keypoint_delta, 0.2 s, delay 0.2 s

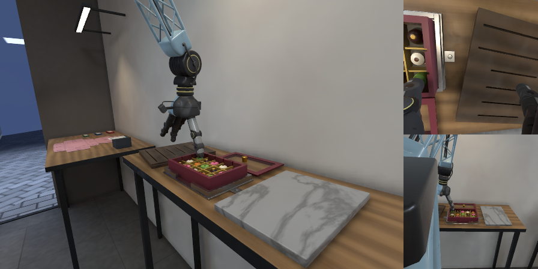R -71 163 719, -8 99 11, -59 -14 79, 152, tips 0 -93 176, 30 123 159, 0 91 178, -30 125 156. Camera 232, -1 18 98, 100 6 0

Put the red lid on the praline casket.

R506476489496500504501501497t500504500i500502498m500496500r500500500
